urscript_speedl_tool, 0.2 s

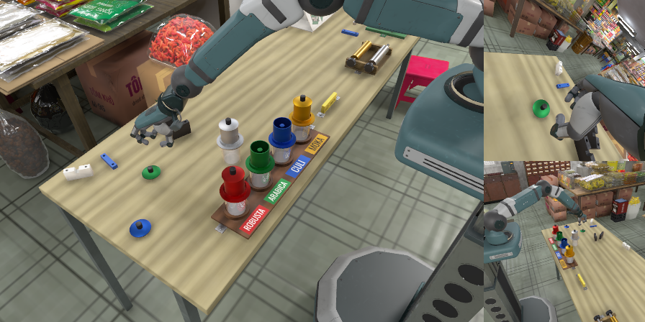R -265 676 733, -2 100 1, -98 -2 19, 19, tips 17 23 106, 17 71 108, 6 43 74. Base. Camera 775, -3 71 70, 100 5 0

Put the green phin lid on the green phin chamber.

speedl(in_tool([0.049, 0.084, 0.173, -0.01, -0.01, -0.04]), a=5)
rq_move(206)
set_thumb([0.000, 0.000, 0.000])
set_index([0.000, 0.000, 0.000])
set_middle([0.000, 0.000, 0.000])
set_base([0.000, 0.000, 0.00])
